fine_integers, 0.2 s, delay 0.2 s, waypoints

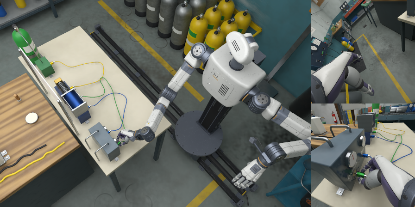R 733 -186 54, 64 0 -77, 0 -100 0, 6, tips 15 33 124, 15 63 126, 7 45 63, -10 44 56, -22 42 51. L 400 419 318, 0 0 -100, -100 0 0, 96, tips 15 12 123, 21 -106 124, 4 -106 125, -13 -107 122, -28 -104 102. Base. Camera 966 286 1567, -35 -32 -88, -76 65 6
73328,-18625,5383,29523,-58,10699,630,1475,3293,12364,1515,6330,12585,696,4515,6293,-996,4352,5573,-2234,4151,5107,40026,41943,31780,22223,-22192,5,9600,1504,1197,12309,2110,-10565,12424,398,-10619,12530,-1255,-10691,12154,-2814,-10437,10222,0,0,0

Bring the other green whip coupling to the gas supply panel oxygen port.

73357,-18591,5312,29569,101,10701,1098,1471,2807,12360,1522,6548,12581,696,4315,6593,-996,4152,5873,-2134,3951,5308,40018,41906,31768,22223,-22192,3,9600,1501,1196,12309,2112,-10565,12424,397,-10618,12530,-1257,-10691,12154,-2815,-10437,10222,-3,11,-4
